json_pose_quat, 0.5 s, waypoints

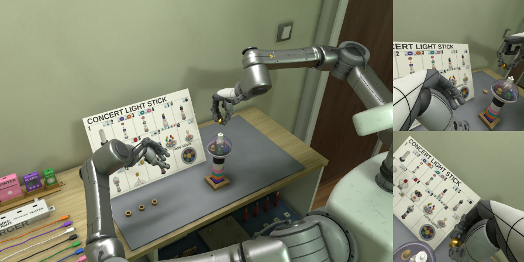R 652 -39 258, 6 1 -100, 99 10 6, 10, tips 16 36 134, 26 64 135, 7 60 135, -11 47 60. L 622 216 215, -29 -65 -71, -91 41 0, 29, tips 15 -28 134, 26 -73 135, 6 -73 135, -11 -44 71. Base. Camera -137 686 986, 64 -50 -59, -60 -80 3
{"right": {"position": [0.652, -0.039, 0.258], "rotation": [0.020, 0.671, 0.741, 0.022], "gripper": 0.010, "thumb": [0.016, 0.036, 0.134], "index": [0.026, 0.064, 0.135], "middle": [0.007, 0.060, 0.135], "ring": [-0.011, 0.047, 0.060]}, "left": {"position": [0.622, 0.216, 0.215], "rotation": [0.320, 0.503, -0.775, 0.209], "gripper": 0.029, "thumb": [0.015, -0.028, 0.134], "index": [0.026, -0.073, 0.135], "middle": [0.006, -0.073, 0.135], "ring": [-0.011, -0.044, 0.071]}, "base": [0.000, 0.000, 0.000]}

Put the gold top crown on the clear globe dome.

{"right": {"position": [0.605, -0.001, 0.268], "rotation": [0.018, 0.671, 0.741, 0.019], "gripper": 0.000, "thumb": [0.016, 0.045, 0.131], "index": [0.024, 0.058, 0.134], "middle": [0.007, 0.057, 0.134]}}
